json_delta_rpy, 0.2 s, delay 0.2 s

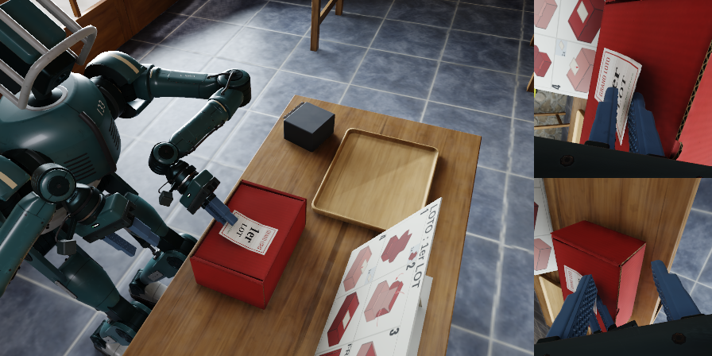R 386 -193 202, 50 19 -84, -79 -30 -54, 55. L 490 -24 128, 85 -18 -49, -50 0 -87, 12. Base. Camera 848 -573 925, -30 63 -71, 92 39 -4

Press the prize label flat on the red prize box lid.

{"left": {"position": {"x": -7.5, "y": 0.5, "z": 4.9}}}
